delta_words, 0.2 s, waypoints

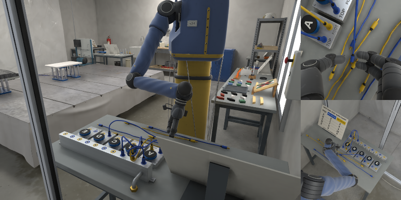R 112 536 933, -25 96 -11, 9 14 99, 24, tips 0 -24 159, 15 23 160, -15 23 160. Base. Camera 605, 0 34 94, 100 0 0

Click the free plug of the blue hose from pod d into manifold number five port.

R left 1 down 11 cw 1 open 1t500499500i500501500m500500500 B500500500
